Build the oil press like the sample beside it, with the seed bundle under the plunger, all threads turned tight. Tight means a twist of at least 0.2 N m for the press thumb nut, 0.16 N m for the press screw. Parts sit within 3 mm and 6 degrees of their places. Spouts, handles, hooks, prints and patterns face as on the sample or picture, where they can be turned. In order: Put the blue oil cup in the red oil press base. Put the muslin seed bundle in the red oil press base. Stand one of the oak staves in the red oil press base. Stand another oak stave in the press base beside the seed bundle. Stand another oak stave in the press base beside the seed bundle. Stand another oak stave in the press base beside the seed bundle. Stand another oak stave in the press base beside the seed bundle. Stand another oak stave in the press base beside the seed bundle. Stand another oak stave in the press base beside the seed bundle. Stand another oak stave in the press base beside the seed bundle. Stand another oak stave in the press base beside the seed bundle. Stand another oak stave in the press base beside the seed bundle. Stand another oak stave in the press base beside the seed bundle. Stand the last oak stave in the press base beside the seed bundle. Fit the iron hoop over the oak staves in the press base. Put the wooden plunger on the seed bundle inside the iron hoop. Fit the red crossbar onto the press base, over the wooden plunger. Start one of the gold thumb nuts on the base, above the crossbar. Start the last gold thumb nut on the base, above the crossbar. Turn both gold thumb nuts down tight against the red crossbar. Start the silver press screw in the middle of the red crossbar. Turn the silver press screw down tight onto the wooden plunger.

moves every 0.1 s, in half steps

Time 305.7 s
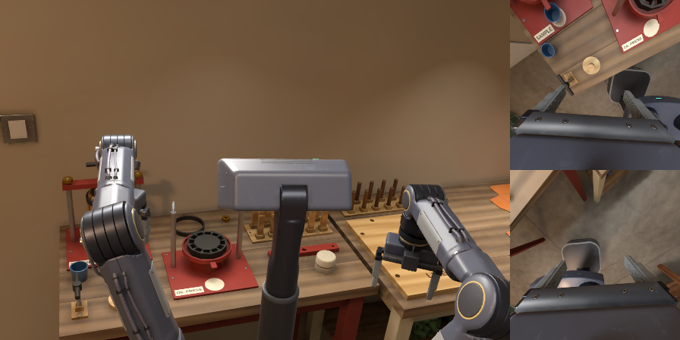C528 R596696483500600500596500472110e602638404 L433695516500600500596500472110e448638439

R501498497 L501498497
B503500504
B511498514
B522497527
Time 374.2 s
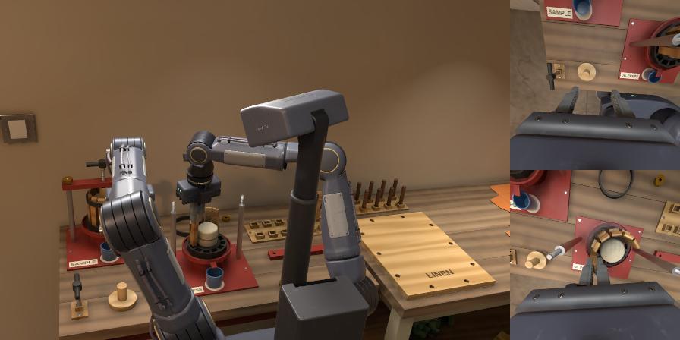C528 R474708559494599510584500554007e555647541 L437700525500600500595500530062e454638449

R505508497
R505502494
R505500494
R505500494497500499500
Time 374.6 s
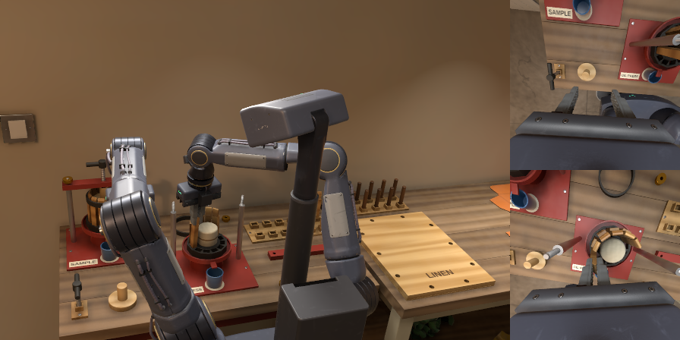C528 R474709558494599510584500554007e555647541 L437700525500600500595500530062e454638449

R503502498493500497500
R499508503489500495500
R496514505488500493500
R497516507490500492500
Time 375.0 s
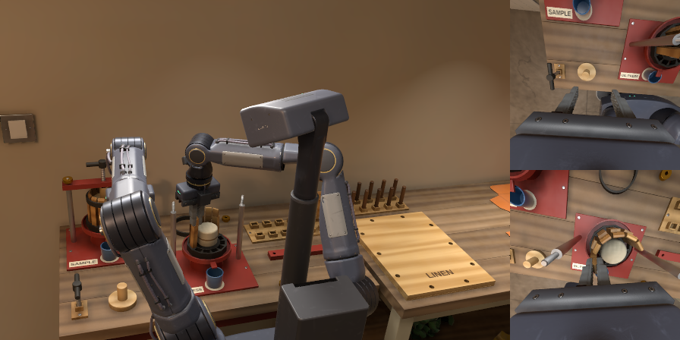C528 R474711559497600504584500554007e553649543 L437700525500600500595500530062e454638449

R497514507491500494500
R499512506
R499508503497500499500
R501500502500500500500
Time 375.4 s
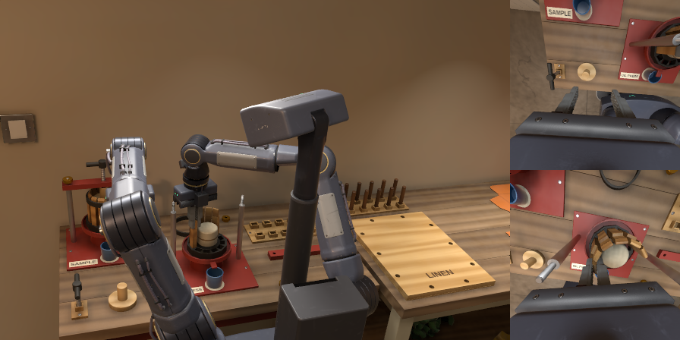C528 R473713560500600499584500554007e550651545 L437700525500600500595500530062e454638449

hold
hold
R502500499501500502510
hold
hold
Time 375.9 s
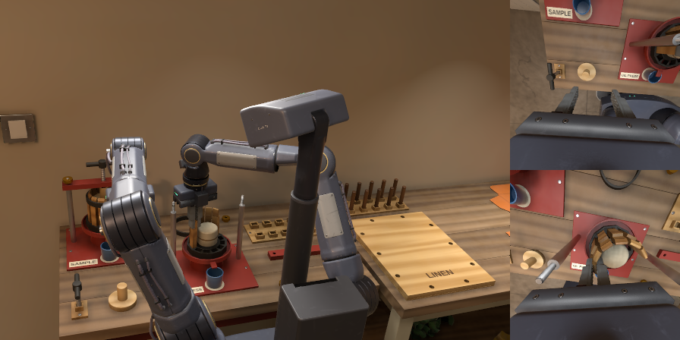C528 R473713560500600499584500554008e550651545 L437700525500600500595500530062e454638449

hold
hold
hold
R502488499
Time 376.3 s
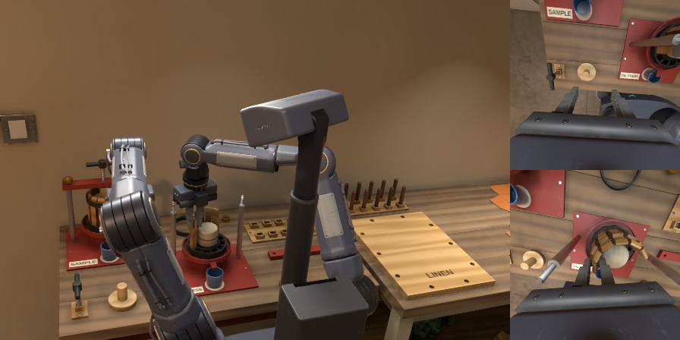C528 R473713560500600500584500554017e550651545 L437700525500600500595500530062e454638449

R502470499
R507454503
R515444511500496500500
R533456531500484500507
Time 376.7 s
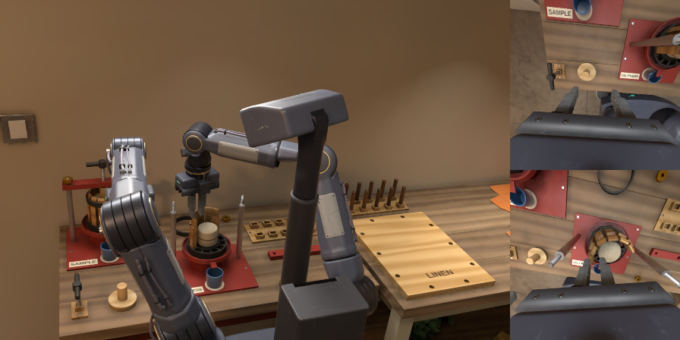C528 R475704562500600500582500557017e550650544 L437700525500600500595500530062e454638449

R557482555500468500500
R578500575500458500500
R588504583500452500500
R594504581502450499500
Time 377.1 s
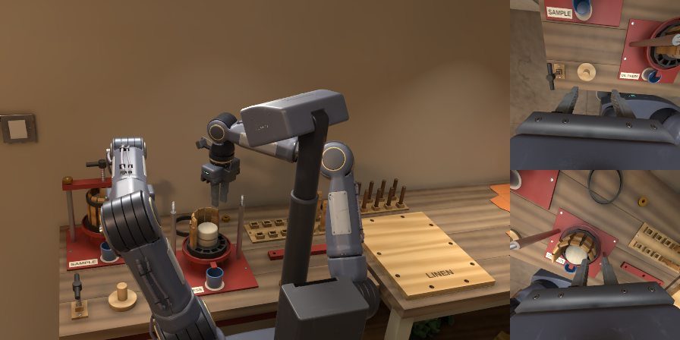C528 R489703576500600499564501577024e562650548 L437700525500600500596500530062e454638449

R597504574502452499500e568506519
R600504565500452500500e571506515
R604504560500452500500e568504504
R608504555500450500500e567502498
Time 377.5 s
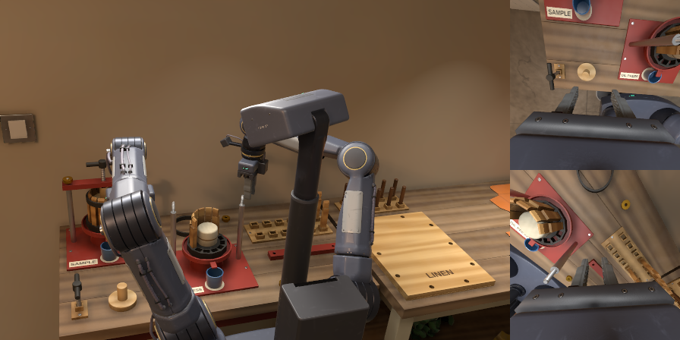C528 R513705593500600500528500596024e577651550 L437700525500600500595500530062e454638449

R609504554500450500500e564504495
R608506552502452499500e557506495
R611506553502450499500
R607508550500450500500
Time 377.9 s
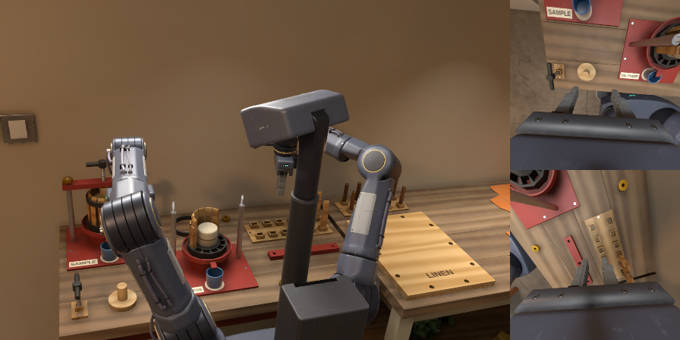C528 R537706605500600500491500600024e590652549 L437700525500600500595500530062e454639449

R600518548500452500500
R579532538502464499500
R552544523502482499500
R527554511
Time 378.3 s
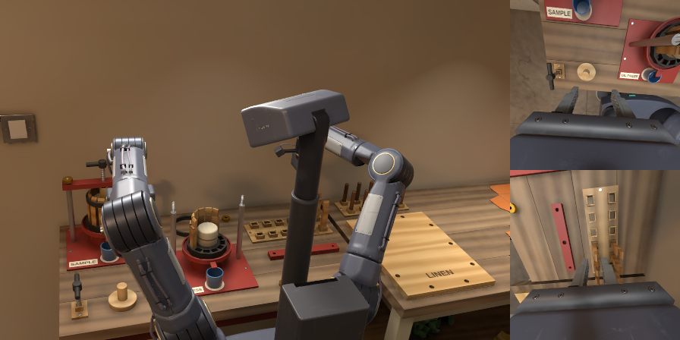C528 R552714612500600500470500595024e598654549 L437700525500600500595500530062e454639449

R512560504
R504556499500500500500
R502548499
R499532498
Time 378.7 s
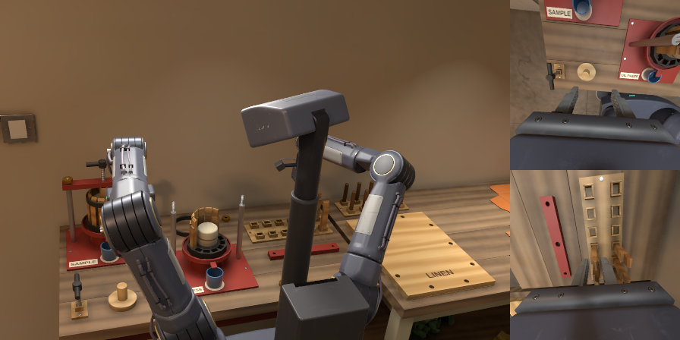C528 R553726613500600500470500595024e599656550 L437700526500600500596500530062e454639449

R499514498
R501502497
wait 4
R499498498
hold
hold
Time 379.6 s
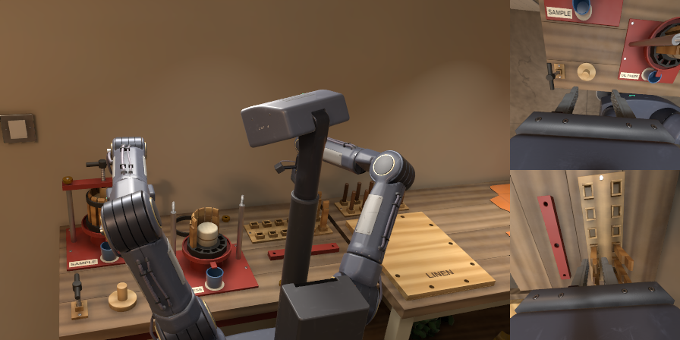C528 R553727613500600500470500595024e599657551 L437700525500600500595500530062e454639449

hold
R499498498500500500476
hold
hold
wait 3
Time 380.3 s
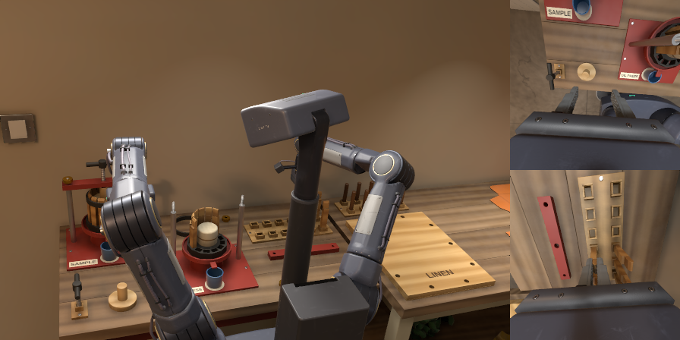C528 R552727613500600500470500595007e599657551 L437700525500600500595500530062e454639449

R501490497
R501470497
R495452489500502500500
R482444474500506500500
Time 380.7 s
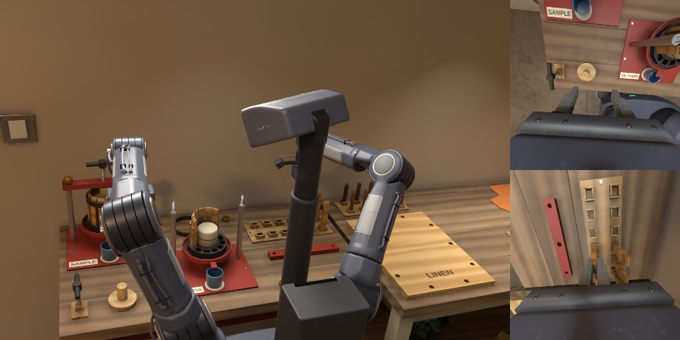C528 R552721612500600500471500596007e599655549 L437700526500600500595500530062e454639449

R463444450501514502500e496476473
R446450425502522503500
R437454412502526503500
R431454406501528504500
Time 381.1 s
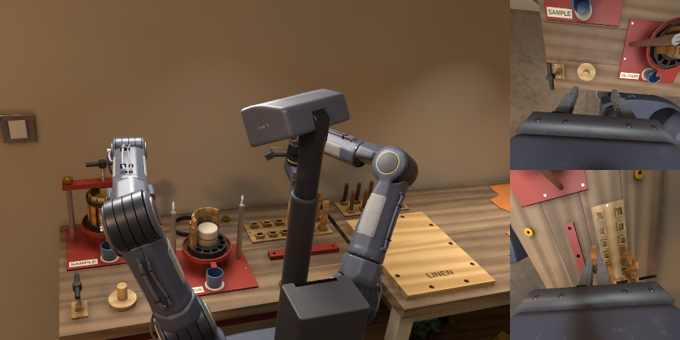C528 R541710598498600502485498599007e597648541 L437700525500600500595500530062e454638449

R432456408498528504500
R432454408498528504500
R431454409501526504500
R430456412501526504500
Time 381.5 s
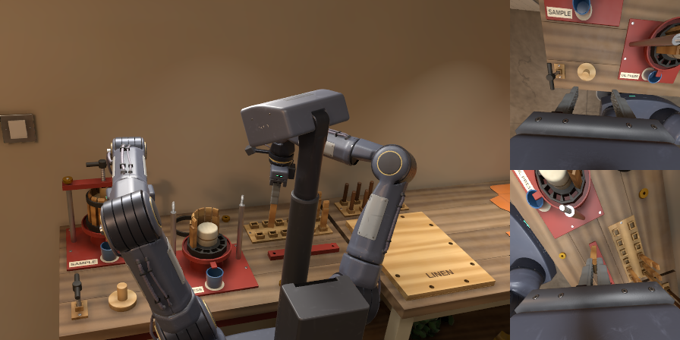C528 R526701578496600503506498600007e594643533 L437700525500600500595500530062e454638449

R425456418499528506500
R414454428499528506500
R407454438499528506500
R400454450501528504500
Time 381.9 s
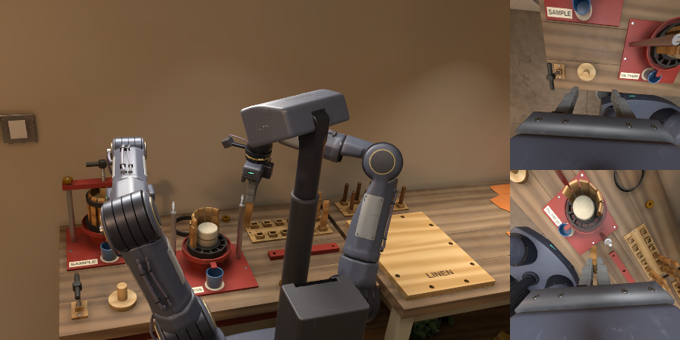C528 R508691562493600503526499596007e585642534 L437700525500600500595500530062e454638449

R395464460501528504500
R391480468499528506500e407516530
R404508476499522506500e420518525
R429540485
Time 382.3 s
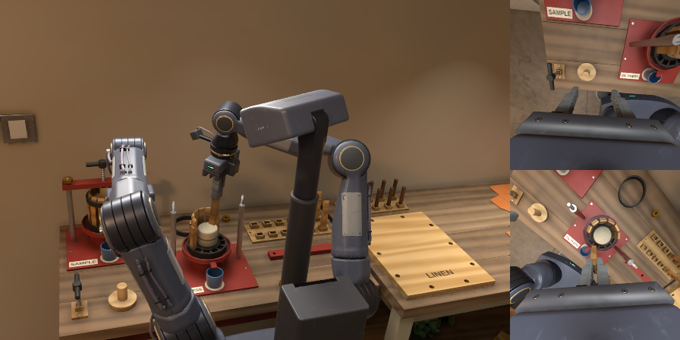C528 R487686556491600504543500590007e566645540 L437700525500600500595500530062e454638449

R458564495501504502500
R479580502
R493576505
R499558503
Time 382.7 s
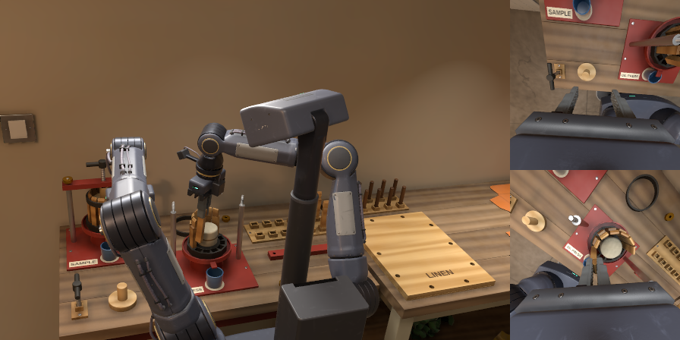C528 R479703555491599505546500589007e562647543 L437700525500600500595500530062e454638449

R501536502
hold
hold
R502498499
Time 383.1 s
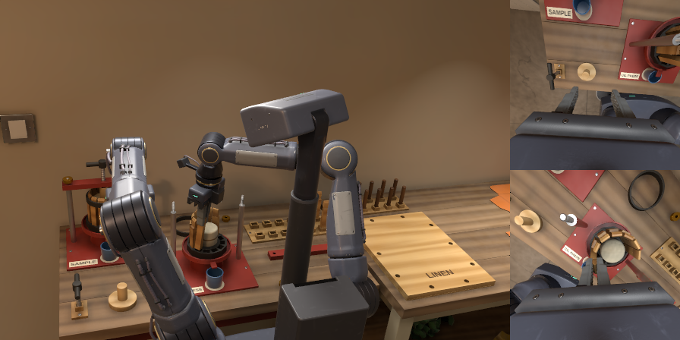C528 R478708556491599505546500589007e562648544 L437700525500600500595500530062e454638449

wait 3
R503498498
hold
hold
R504500499
hold
hold
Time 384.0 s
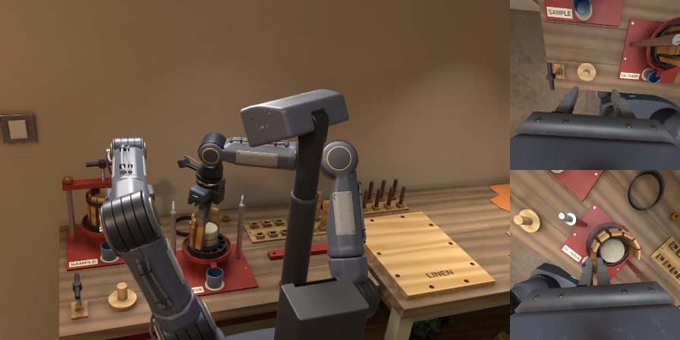C528 R479708556491599505546500589007e562648544 L437700525500600500595500530062e454638449

R502502499
R502508499501500502500
R505506497
R508502497
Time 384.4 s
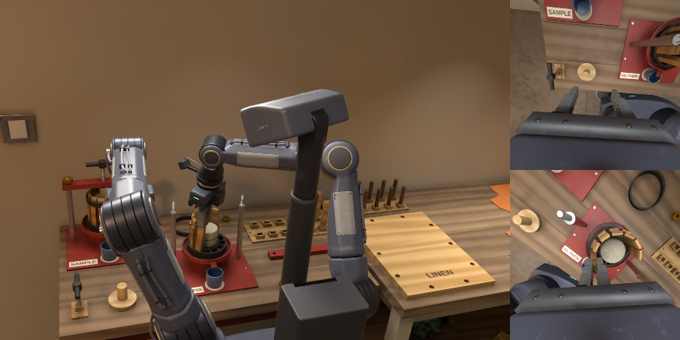C528 R479709556490599506546500589007e563647544 L437700525500600500595500530062e454638449

R508500497
R507500495499500498500
R503504498497500495500
R498508501495500489500
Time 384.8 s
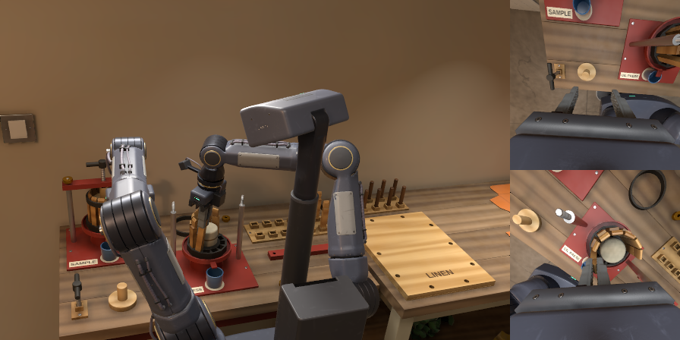C528 R479709556491599505546500589007e563647544 L437700525500600500595500530062e454638449

R494512502494500487500
R492516503495500489500
R495516503497500492500
R497512502497500495500
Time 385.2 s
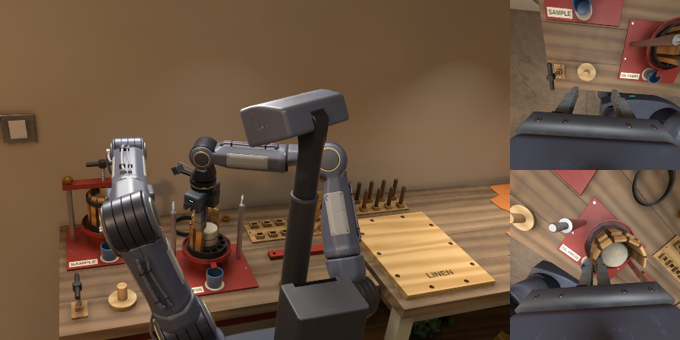C528 R477713556499600501546500589007e556651547 L437700525500600500596500530062e454638449

R498506501
R500502500500500500500
hold
hold
R502502499500500500510
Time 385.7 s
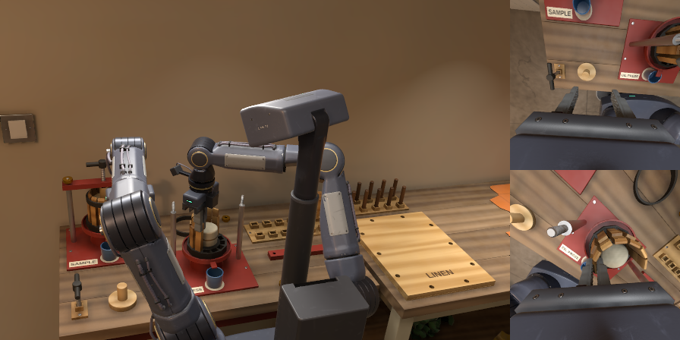C528 R477713557500600500546500589007e555651547 L437700525500600500595500530062e454638449

hold
hold
R502500499
R502488499
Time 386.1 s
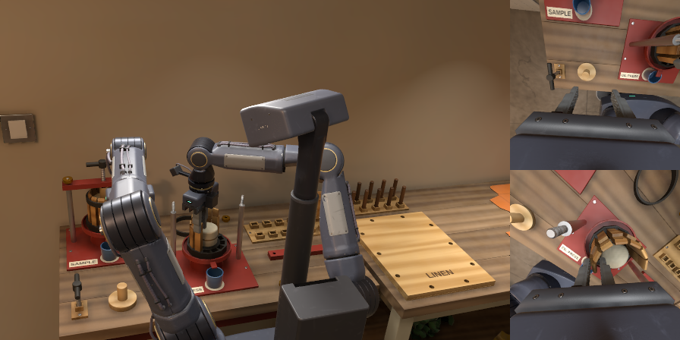C528 R477714557500600500546500589017e555651547 L437700525500600500595500530062e454638449

R502468499
R505452504501498502500
R513446515501496502500
R529458539500490500507e518502509
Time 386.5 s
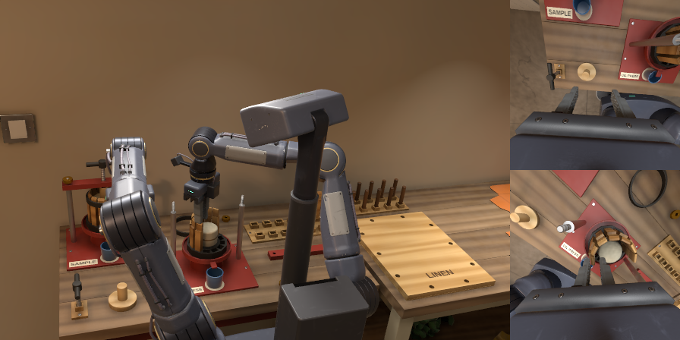C528 R477706558499600500545500589017e556650546 L437700525500600500595500530062e454638449

R549484568500482500500e533510523
R565500591500476500500
R573504600500472500500
R577504595500470500500
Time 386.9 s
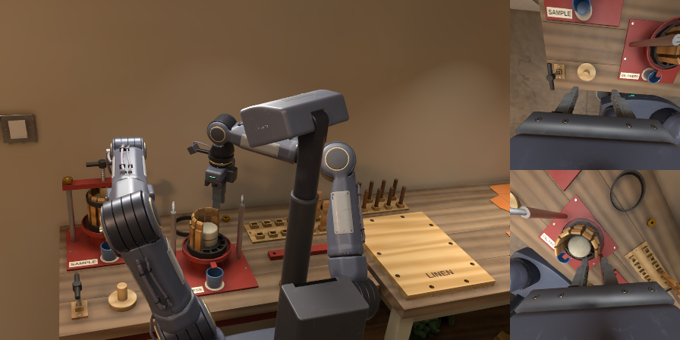C528 R490703577499600500529500596024e564652551 L437700526500600500596500530062e454638449

R582504592502470499500
R590506589502472499500
R592506582500472500500
R595504578500472500500
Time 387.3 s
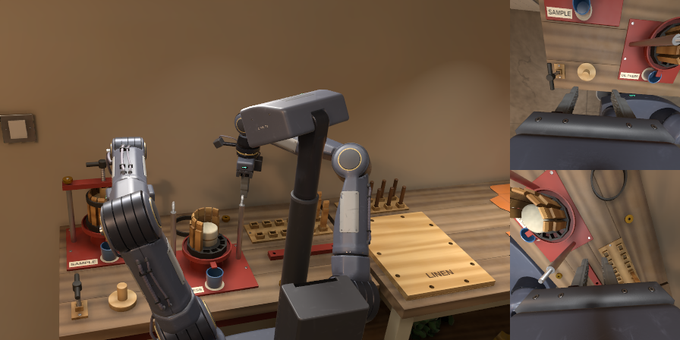C528 R507705594500600500510500599024e575655555 L437700525500600500595500530062e454638449

R598504576502470499500e547518516
R600504575502470499500
R600506575500472500500
R596508573500472500500
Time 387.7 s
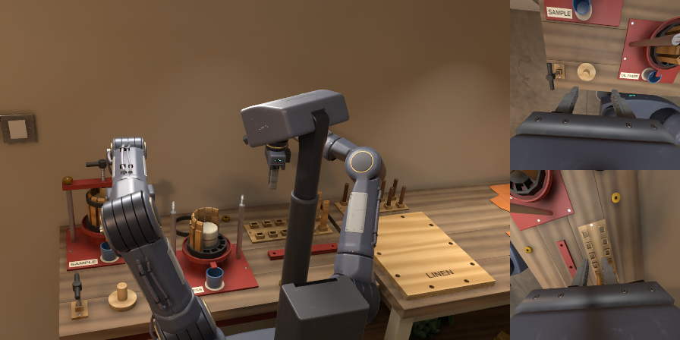C528 R528706611500600500488500599024e585659558 L437700525500600500595500530062e454638449

R593516569502472499500
R578528558502478499500
R550544538502488499500
R528554520500494500500
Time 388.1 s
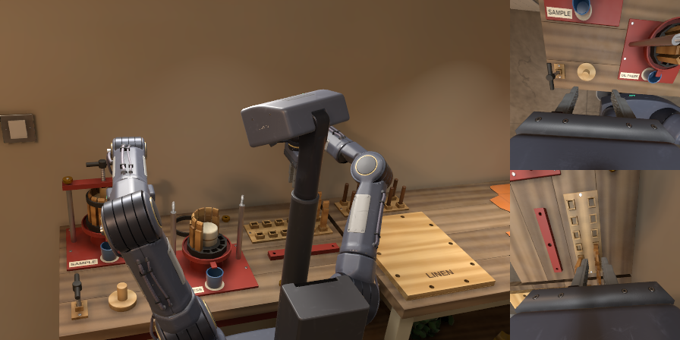C528 R547713626500600500471500596024e590664561 L437700526500600500595500530062e455638449

R512560507500498500500
R503560501e517518510
R499548498
R501534497
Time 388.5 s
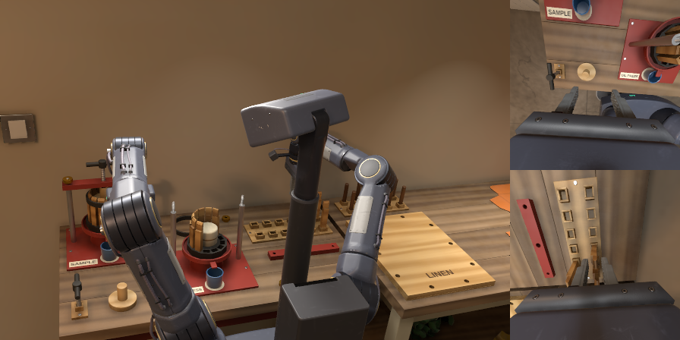C528 R548725627500600500470500595024e593667563 L437700526500600500595500530062e455638449

R501514497
hold
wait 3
R499498498
hold
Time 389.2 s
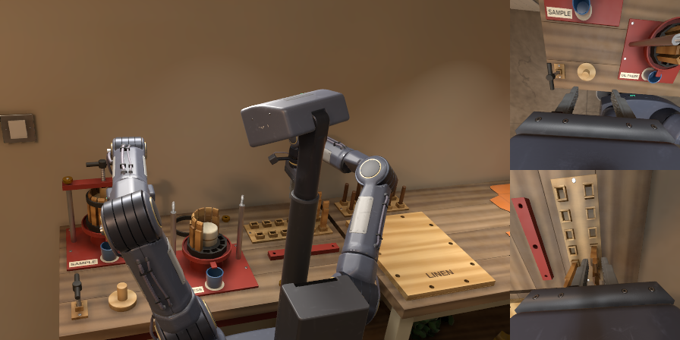C528 R548727627500600500470500595024e594667563 L437700525500600500595500530062e455638449

hold
hold
R501498497500500500476
hold
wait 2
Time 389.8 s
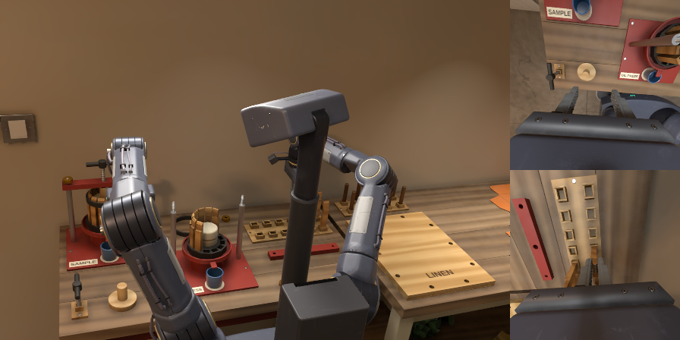C528 R548727627500600500470500595008e594667563 L437700525500600500595500530062e454638449

hold
hold
R499490498
R499472498
R492454491
